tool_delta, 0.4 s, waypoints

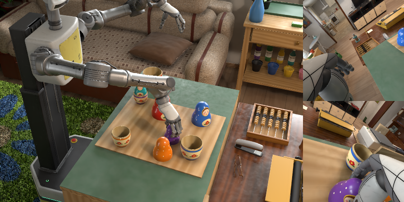R 97 1229 1366, 0 100 0, 55 0 -83, 52, tips 13 15 134, 25 83 136, 7 84 136, -11 81 131. L 106 982 1946, 0 100 0, -96 0 29, 104, tips 9 10 133, 25 -112 135, 6 -113 135, -11 -113 131. Base. Camera 1297, 0 61 79, 100 1 0

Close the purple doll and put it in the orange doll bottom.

R500500493500500500482t502528494i499486497m499491498r500497500 L500500500500500500500 B500500500
